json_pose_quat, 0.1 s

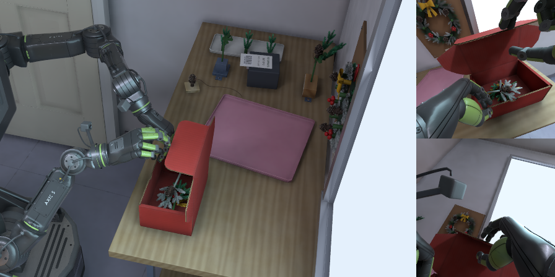R 618 -162 1051, 85 32 -42, 46 -6 88, 29, tips 15 24 124, 24 69 125, 7 68 124, -10 40 66, -21 39 59. L 592 -74 918, -2 -39 -92, -100 5 0, 3, tips 15 -36 124, 24 -54 125, 7 -55 125, -10 -43 56, -22 -42 50. Base. Camera 771 -1142 2051, -3 71 -70, 100 8 5
{"right": {"position": [0.618, -0.162, 1.051], "rotation": [0.256, 0.554, 0.636, 0.472], "gripper": 0.029, "thumb": [0.015, 0.024, 0.124], "index": [0.024, 0.069, 0.125], "middle": [0.007, 0.068, 0.124], "ring": [-0.010, 0.040, 0.066], "little": [-0.021, 0.039, 0.059]}, "left": {"position": [0.592, -0.074, 0.918], "rotation": [0.145, 0.675, -0.710, 0.136], "gripper": 0.003, "thumb": [0.015, -0.036, 0.124], "index": [0.024, -0.054, 0.125], "middle": [0.007, -0.055, 0.125], "ring": [-0.010, -0.043, 0.056], "little": [-0.022, -0.042, 0.050]}, "base": [0.000, 0.000, 0.000]}

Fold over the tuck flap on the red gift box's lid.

{"right": {"position": [0.609, -0.178, 1.060], "rotation": [0.228, 0.575, 0.625, 0.476], "middle": [0.007, 0.068, 0.125]}, "left": {"position": [0.601, -0.057, 0.942], "rotation": [0.156, 0.683, -0.695, 0.162], "gripper": 0.030, "thumb": [0.015, -0.023, 0.124], "index": [0.024, -0.068, 0.125], "middle": [0.007, -0.070, 0.125], "ring": [-0.010, -0.042, 0.059], "little": [-0.022, -0.041, 0.053]}}
